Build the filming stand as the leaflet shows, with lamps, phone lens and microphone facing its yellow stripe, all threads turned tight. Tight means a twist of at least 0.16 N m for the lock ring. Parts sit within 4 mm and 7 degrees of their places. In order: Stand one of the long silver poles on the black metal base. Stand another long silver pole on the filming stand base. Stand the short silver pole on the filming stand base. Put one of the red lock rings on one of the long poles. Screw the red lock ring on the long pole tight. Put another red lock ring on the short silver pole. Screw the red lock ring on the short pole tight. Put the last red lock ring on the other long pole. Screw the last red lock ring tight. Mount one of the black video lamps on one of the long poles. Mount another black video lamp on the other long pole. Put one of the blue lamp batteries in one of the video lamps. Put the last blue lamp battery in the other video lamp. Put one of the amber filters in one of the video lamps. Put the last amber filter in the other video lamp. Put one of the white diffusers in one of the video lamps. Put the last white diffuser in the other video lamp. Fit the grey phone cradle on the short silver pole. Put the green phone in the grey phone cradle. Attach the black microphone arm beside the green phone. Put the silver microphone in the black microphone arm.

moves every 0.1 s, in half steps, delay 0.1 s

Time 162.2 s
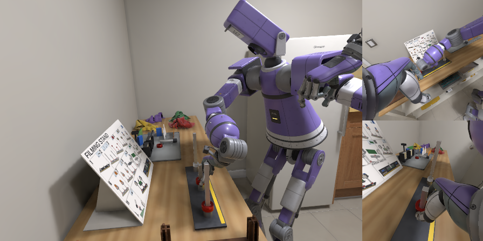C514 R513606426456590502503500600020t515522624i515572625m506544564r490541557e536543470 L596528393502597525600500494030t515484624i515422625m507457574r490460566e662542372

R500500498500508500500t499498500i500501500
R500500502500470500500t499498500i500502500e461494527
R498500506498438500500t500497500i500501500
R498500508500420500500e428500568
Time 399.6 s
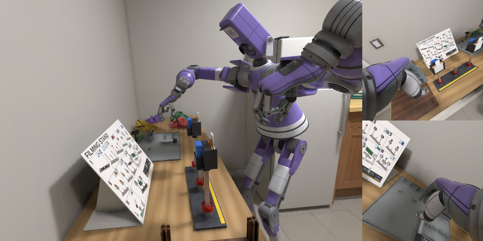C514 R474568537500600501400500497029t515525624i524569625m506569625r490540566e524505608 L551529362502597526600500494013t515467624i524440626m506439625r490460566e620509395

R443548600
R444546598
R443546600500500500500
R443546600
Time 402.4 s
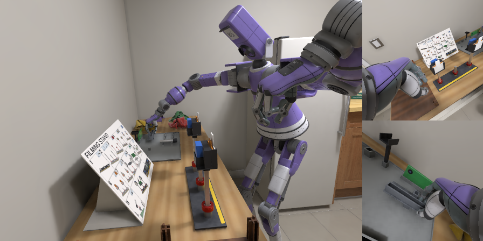C514 R440608599500600500400500497018t515530624i524563626m506564625r490540566e527521612 L551529361502597526600500494013t515467624i524440626m506439625r490460566e619510395

Rt500504500i500494500m500495500
Rt500499500i500499499m500498500
Rt501507498i499496498m500498499
Rt501513496i498494498m500496498r500500497
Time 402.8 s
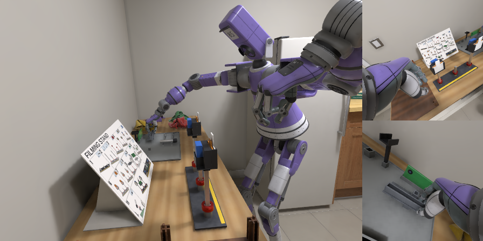C514 R440607599500600500400500497013t515531625i524559626m506559626r490540566e527521612 L551529361502597526600500494013t515467624i524440626m506439625r490460566e619510395

R500500500t502518494i498491497m500494497
R500494500r500500497
R500486500i498490497m499493497r500500497
R500476500
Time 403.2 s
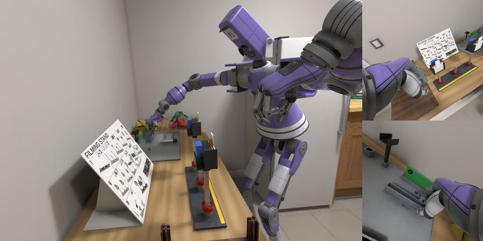C514 R440607599500600500400500497011t515533624i524559626m507559625r490540563e528521612 L551529361502597526600500494013t515467624i524440626m506439625r490460566e619510395

R500470500r500500497
R500476500
Rt501516495r500501497
hold
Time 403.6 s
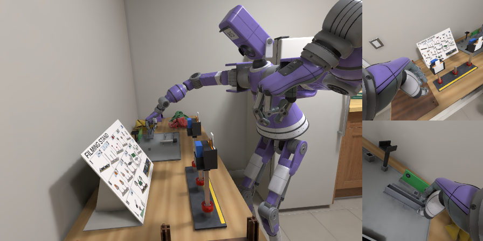C514 R440602599500600500400500497011t515533624i524559626m506559625r490540559e529520614 L551529361502597526600500494013t515467624i524440626m506439625r490460566e619510395

hold
R511488478r500501498
R523474452
R533460423498500502500
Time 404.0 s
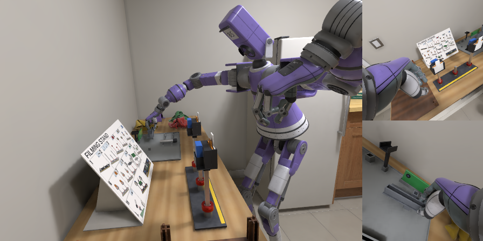C514 R441601597500600501400500497011t514533624i524558626m506559625r490541557e530519615 L551529361502597526600500494013t515467624i524440626m506439625r490460566e619510395

R541452407
R546446395
R545446397
R545448399498498500500e491482494
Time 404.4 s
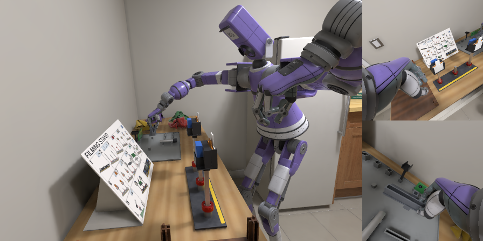C514 R449591578499600500400499497011t514533624i524558626m506559625r490542556e533517618 L551529361502597526600500494013t515467624i524440626m506439625r490460566e619510395

R546446395
R546446395
R547450400498500498500
R545448397498500500500
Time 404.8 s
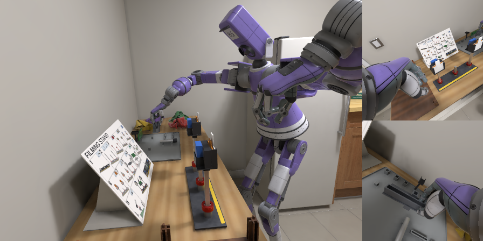C514 R459580557498600499400498497011t514533624i524558626m506559625r490542556e530514616 L551529361502597526600500494013t515467624i524440626m506439625r490460566e619510395

R545448397
R545448397e458472448
R545448399498498500500e460464442
R548446396
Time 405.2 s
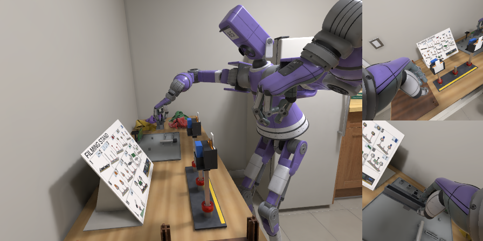C514 R468569535498600498400498497011t514533624i523558626m506559625r490542556e523510607 L551529361502597526600500494013t515467624i524440626m506439625r490460566e619510395

R547448398
R545448397498500500500
R545448399e468460413
R548446396e474456402
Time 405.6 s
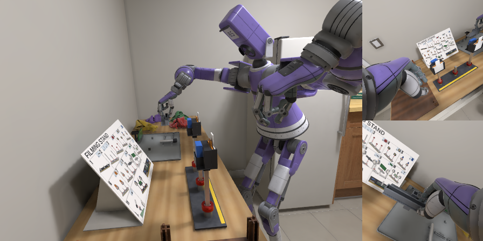C514 R478558514498600497400498496011t514533624i523558626m506559625r490542556e514503591 L551529361502597526600500494013t515467624i524440626m506439625r490460566e619510395

R545446399500500502500e482458404
R545446397e489460401
R545446397498498500500e496466397
R545448399498498500500e505464401
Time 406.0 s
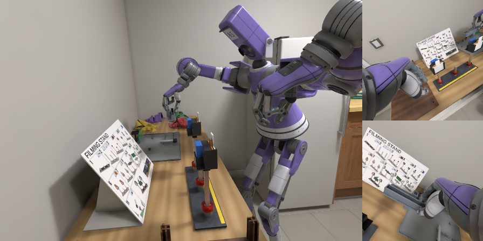C514 R487546492497600497400497496011t514533624i523558626m506559625r490542556e510494570 L551529361502597526600500494013t515467624i524440626m506439625r490460566e619510395

R545448399
R545448399498500502500
R544452401
R543460405498500502500e533476407
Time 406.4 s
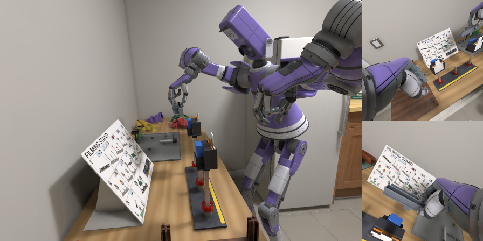C514 R497535470497600496400497496011t514533624i523558626m506559625r490542556e512487548 L551529361502597526600500494013t515467624i524440626m506439625r490460566e619510395

R540468412e536482412
R536480420498498502500e534492421
R532492429e531498433
R528506437e530504439
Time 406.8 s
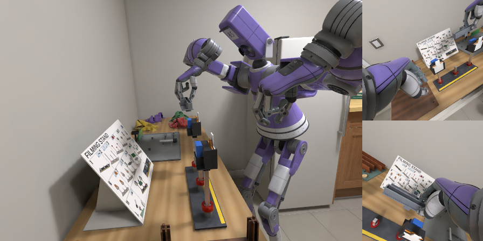C514 R505528451497600495400496496011t514533624i523558626m506559625r490542556e519484529 L551529361502597526600500494013t515467624i524440626m506439625r490460566e619510395

R524514446498500502500
R520528455
R517536461
R512552472e502540472
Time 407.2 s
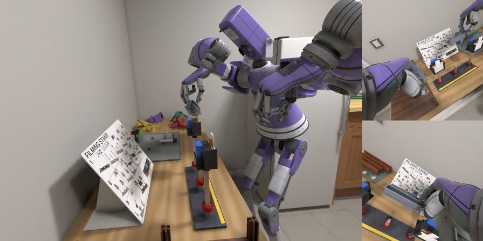C514 R511531439496600494400496496011t514533624i523558626m506559625r490542556e525486518 L551529361502597526600500494013t515467624i524440626m506439625r490460566e619510395

R509564479e495550478
R505576489e489562485
R501586494e486570491
R500588498e487572493
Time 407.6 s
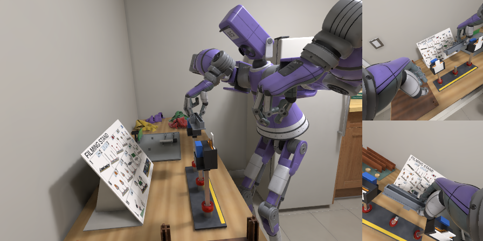C514 R512545434496600494400496495011t514533624i523558626m506559625r490542556e524496512 L551529361502597526600500494013t515467624i524440626m506439625r490460566e619510395

R502596500e488578497
R500594500e492580498
R500594500e496580501
R500578500e502570498
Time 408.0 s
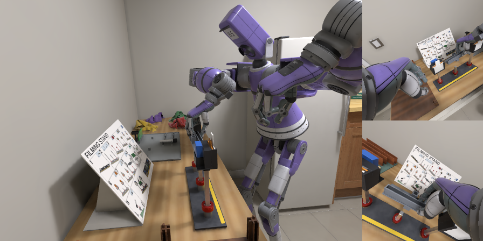C514 R513564434496600494400496495011t514533624i523558626m506559625r490542556e522512511 L551529361502597526600500494013t515467624i524440626m506439625r490460566e619510395

R500556500e504554501
R500532502e502532502
hold
hold
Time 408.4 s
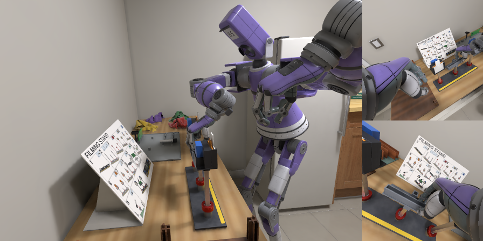C514 R513577434496600494400496495011t514533624i523558626m506559625r490542556e522524512 L551529361502597526600500494013t515467624i524440626m506439625r490460566e619510395

Rt503515495i499490496r500501500
hold
R500502500500504500500
R500502500500508500500
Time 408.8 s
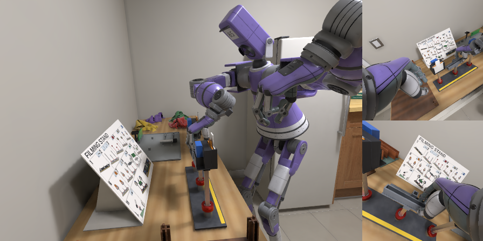C514 R512577434496600494400496496011t514533624i524558626m506559625r490543556e522524512 L551529361502597526600500494013t515467624i524440626m506439625r490460566e619510395

R502502498
hold
R500500500
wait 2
R498500500502502498500
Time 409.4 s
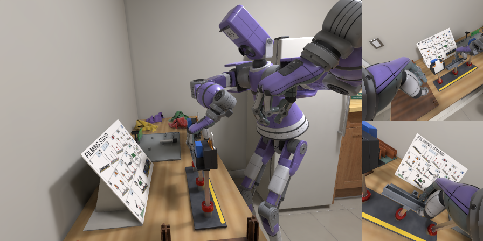C514 R513578434496600494400496499011t514533624i525558626m506559625r490543556e523524511 L551529361502597526600500494013t515467624i524440626m506439625r490460566e619510395

R496500499505502497500
hold
hold
hold
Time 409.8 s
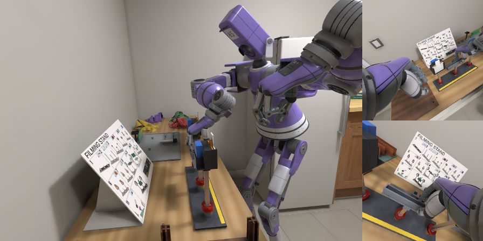C514 R512578434497600496400497500011t514533624i525558626m506559625r490543556e524524510 L551529361502597526600500494013t515467624i524440626m506439625r490460566e619510395

hold
R500502500
R498506500
R498508502
R500508500
R502508500500502500500
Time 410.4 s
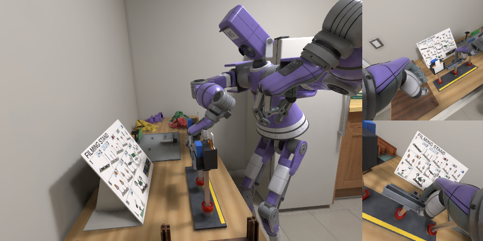C514 R512579434497600496400497500011t514533624i525558626m506559625r490543556e524525510 L551529361502597526600500494013t515467624i524440626m506439625r490460566e619510395

R502508500
R502510500
R500510500
R500512500
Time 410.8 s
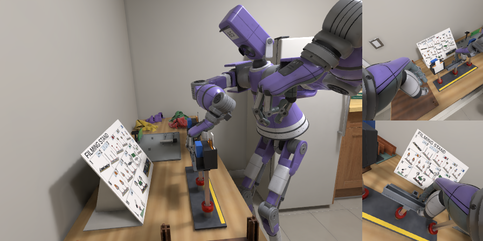C514 R512581434497600496400497501011t514533624i525558626m506559625r490543556e524526510 L551529361502597526600500494013t515467624i524440626m506439625r490460566e619510395

R500512500
R502510500
R500508500
hold
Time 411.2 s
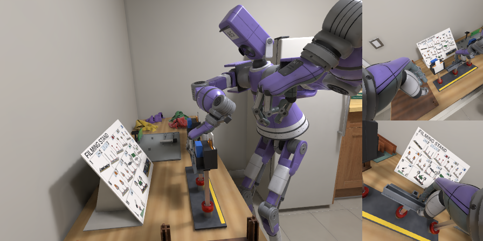C514 R512583434497600496400497501011t514533624i525558626m506559625r490543556e524527510 L551529361502597526600500494013t515467624i524440626m506439625r490460566e619510395

hold
hold
Rt502509498i499495498m500496498
Rt500501500i500499500m500499500
Rt500499500i500501500m500501500
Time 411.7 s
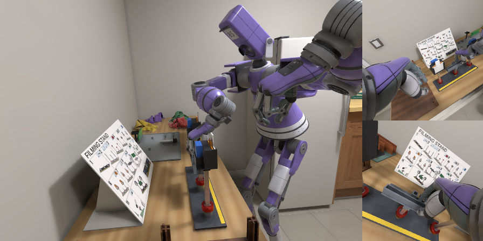C514 R512584434497600496400497501011t515532624i525558626m506559625r490543556e524528510 L551529361502597526600500494013t515467624i524440626m506439625r490460566e619510395

R500500500502500500500t500499500i500502500m500502500
Rt500498500i500502500m500502500
Rt500498500i500503500m500503500
Rt500496500i500507500m500505500r500499503
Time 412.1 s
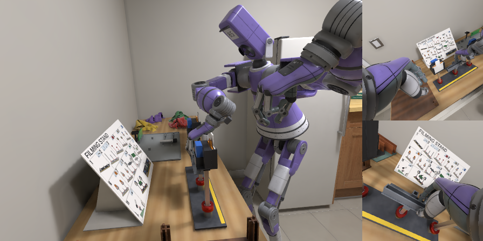C514 R512583434497600497400497500015t514530625i525560626m506561625r490543556e525528509 L551529361502597526600500494013t515467624i524440626m506439625r490460566e619510395

Rt501498500i499506500r500499505
Rr500499505
Rr500499506
R500492500r500499505
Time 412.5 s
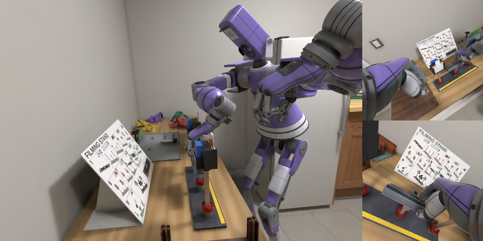C514 R512583434497600497400497500024t515527625i524566626m506566625r490542560e525528509 L551529361502597526600500494013t515467624i524440626m506439625r490460566e619510395

R500478500r500499504
R500456500
R500430500498500500500e491460502
R500406500t500501500i500498500m500499500e491446502
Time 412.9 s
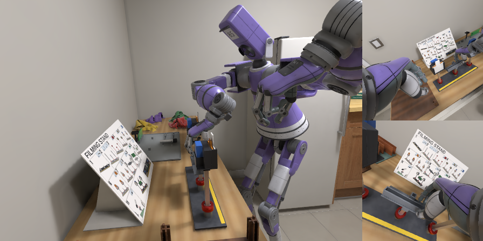C514 R512579434497600497400497501024t515527625i524567626m506566625r490540565e524525509 L551529361502597526600500494013t515467624i524440626m506439625r490460566e619510395

R498388500500500500500e496430501
R498386502e502416500
R496388507e503412507
R490406516e499422516
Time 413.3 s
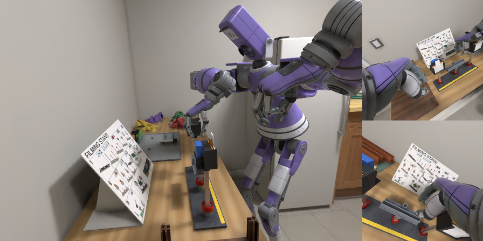C514 R512557434497600496400497500022t515528625i524565626m506565625r490540566e523511510 L551529361502597526600500494013t515467624i524440626m506439625r490460566e619510395

R483430529e490442528
R474450543e479452547
R462470559e471464559
R453494576e461482573
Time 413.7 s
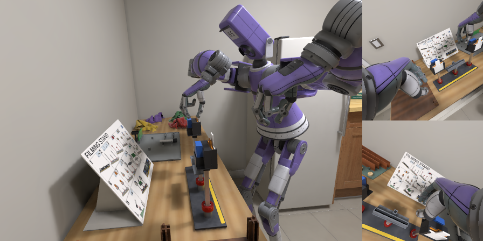C514 R509541440497600496400497500022t515528625i524565626m506565625r490540566e521497516 L551529361502597526600500494013t515467624i524440626m506439625r490460566e619510395

R446512588502498498500
R442528596
R439534599
R439538601e469522602
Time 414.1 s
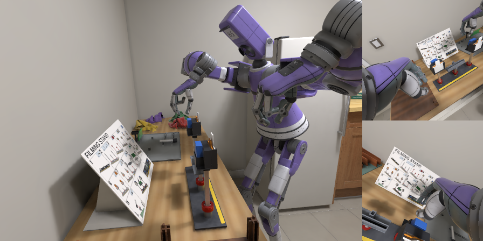C514 R498542458497600497400497500022t515528625i524565626m506565625r490540566e512497534 L551529361502597526600500494013t515467624i524440626m506439625r490460566e619510395

R439538601e479516604
R439536599
R439538599502500498500
R439540601
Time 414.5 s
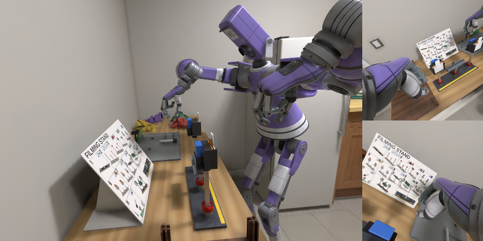C514 R485550479497600497400497499022t515528625i524565626m506565625r490540566e507501557 L551529361502597526600500494013t515467624i524440626m506439625r490460566e619510395

R439536599
R439536601
R441536600
R441538600500498498500
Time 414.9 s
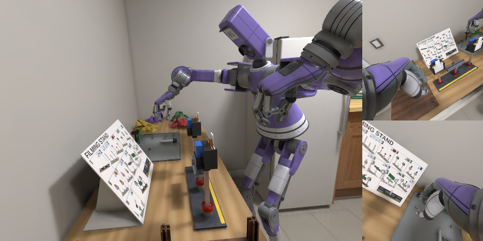C514 R472558501498600498400498499022t515528625i524565626m506565625r490540566e509508577 L551529361502597526600500494013t515467624i524440626m506439625r490460566e619510395

R439538599
R437536601502500500500e527514563
R439536599e528510557
R442536598e528512551
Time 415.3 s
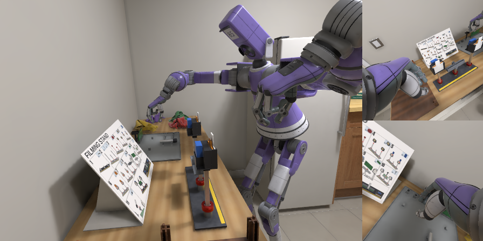C514 R459566522499600499400499498022t515528625i524565626m506565625r490540566e514513593 L551529361502597526600500494013t515467624i524440626m506439625r490460566e619510395

R441538600500500500500e525514544
R439538601e523514536
R439536599500500500500e519512527
R442534598
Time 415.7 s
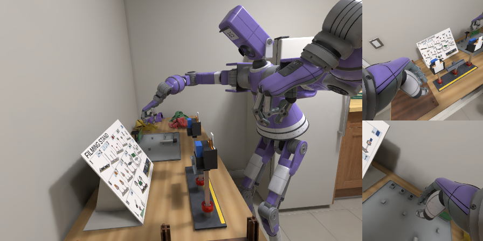C514 R447574544499600499400499498022t515528625i524565626m506565625r490540566e520516603 L551529361502597526600500494013t515467624i524440626m506439625r490460566e619510395

R441538600
R439538601502500500500
R440536597
R440538597
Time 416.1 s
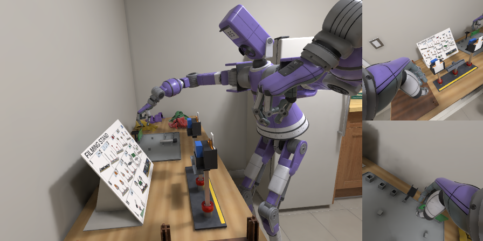C514 R434582565500600500400500498022t515528625i524565626m506565625r490540566e521518605 L551529361502597526600500494013t515467624i524440626m506439625r490460566e619510395

R439538599
R446538588500498500500
R462538559
R479532530
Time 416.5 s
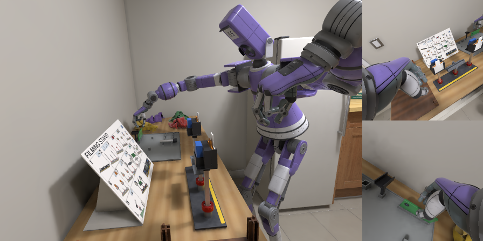C514 R422590586500600500400500497022t515528625i524565626m506565625r490540566e518524599 L551529362502597526600500494013t515467624i524440626m506439625r490460566e619510395

R492518510
hold
hold
R498500498
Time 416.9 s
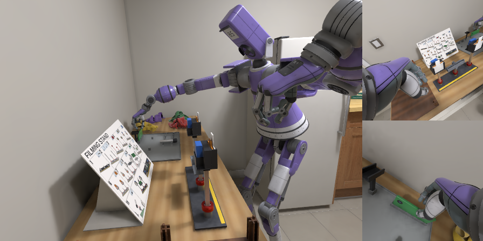C514 R419594590500600500400500497022t515528625i524565626m506565625r490540566e515528593 L551529361502597526600500494013t515467624i524440626m506439625r490460566e619510395

hold
hold
R500516500
R500532500
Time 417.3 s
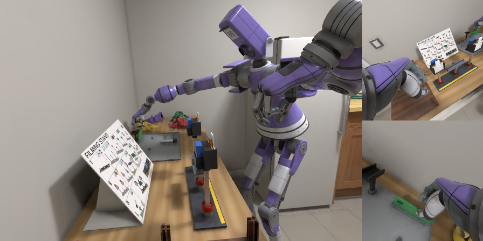C514 R419594590500600500400500497022t515528625i524565626m506565625r490540566e515528593 L551529361502597526600500494013t515467624i524440626m506439625r490460566e619510395

R500540500
R500536500
R500522500
R500508500
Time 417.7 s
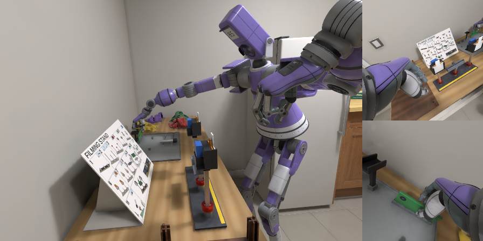C514 R419602590500600500400500497022t515528625i524565626m506565625r490540566e514533589 L551529361502597526600500494013t515467624i524440626m506439625r490460566e619510395

hold
Rt500503500i500495500m500497500
Rt500505500i500493500m500495500
Rt500505500i500493500m500495500
Rt500505500i500493499m500495500
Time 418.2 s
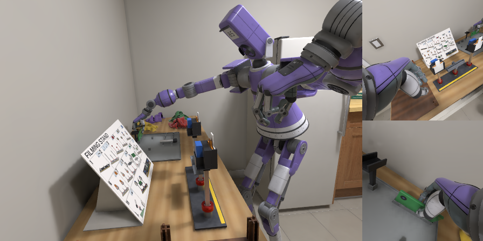C514 R419602590500600500400500497016t515531625i524561626m506563625r490540566e514533588 L551529361502597526600500494013t515467624i524440626m506439625r490460566e619510395

Rt500505500i500493499m500495500
Rt500505500i500494500m500495500
Rt500500499i499499500m500495500
R500500500500498500500t500500499i499500499m500495500
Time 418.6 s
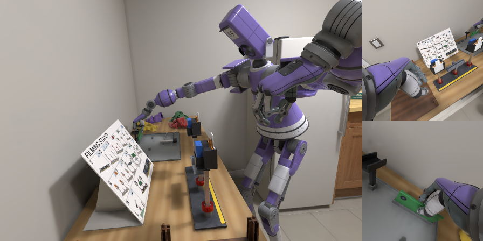C514 R419602590500600500400500497006t515534625i525555626m506556625r490540566e514533588 L551529361502597526600500494013t515467624i524440626m506439625r490460566e619510395

Rt500506498i499495498m500499499
Rt500512497i499493498m500499498r500500499
Rt501516496i499491498m500497498r500500497
Rt501515496i498491497m500495498
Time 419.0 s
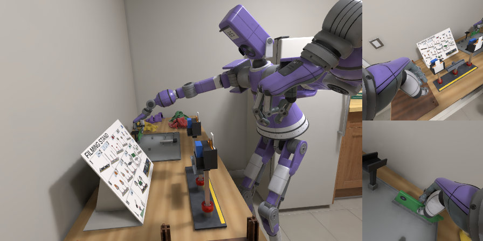C514 R419602590500600500400500496005t515534625i524554626m506555625r490540566e514533588 L551529361502597526600500494013t515467624i524440626m506439625r490460566e619510395

Ri497490497r500500497
R500492500r500500497
R500480500
R500464500r500500497e503470523
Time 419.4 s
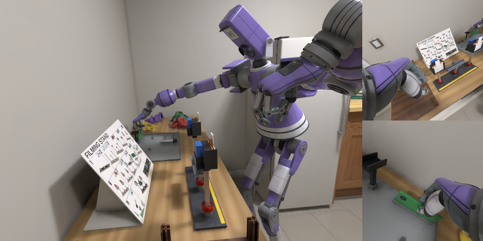C514 R419602590500600500400500496004t515535625i524554627m507555625r490541562e514533589 L551529361502597526600500494013t515467624i524440626m506439625r490460566e619510395

R500458500
R502470500r500501497
hold
hold
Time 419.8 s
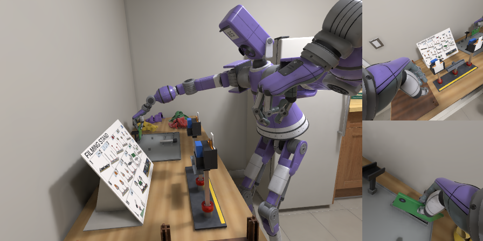C514 R419595590500600500400500496004t514535625i524553626m507555626r490541558e515528593 L551529361502597526600500494013t515467624i524440626m506439625r490460566e619510395

Rt503514496m499494497r500501499
R500494500
R500470500
R500442500
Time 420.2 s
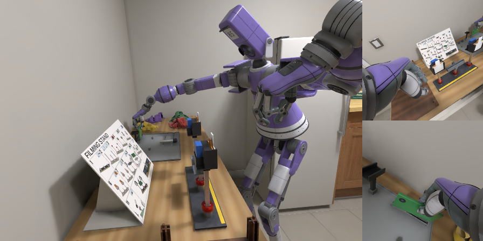C514 R419595590500600500400500496004t515535625i524553626m507555626r490542557e515528593 L551529361502597526600500494013t515467624i524440626m506439625r490460566e619510395

R500408500
R500390498
R504386491
R512400482
